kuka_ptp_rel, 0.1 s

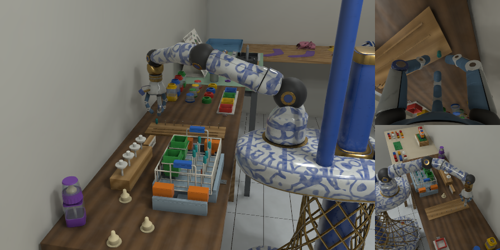R joints 7 69 -46 50 44 75 15, 632 -254 79, -1 1 -100, 55 -84 -1, 36, tips 0 -26 147, 22 13 146, -23 13 147. Torso joints 584. Base. Camera 121 1182 686, 23 -88 -41, -97 -24 -1

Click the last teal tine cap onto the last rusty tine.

PTP_REL {A1 0.36, A2 0.37, A3 0.14, A4 -0.52, A5 0.02, A6 0.00, A7 0.03}
